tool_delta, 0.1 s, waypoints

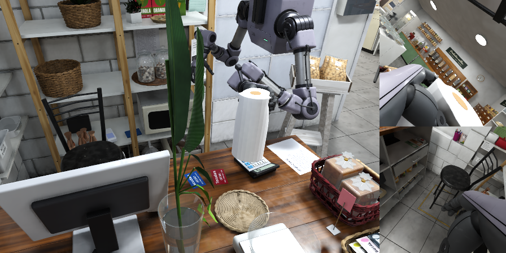R 74 633 1522, 32 94 -9, -91 28 -31, 96, tips 15 -12 123, 26 105 124, 5 106 125, -16 106 122, -40 102 103. L 228 442 857, -34 -1 -94, -94 10 33, 82, tips 15 8 124, 24 -89 126, 5 -90 125, -15 -90 121, -36 -85 109. Base. Camera 838, 0 54 84, 100 1 0

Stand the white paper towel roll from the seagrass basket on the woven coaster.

R501499499499499499500 L490504522499501500485t500492501i499504499m500501500r500503500l500501500 B500500500
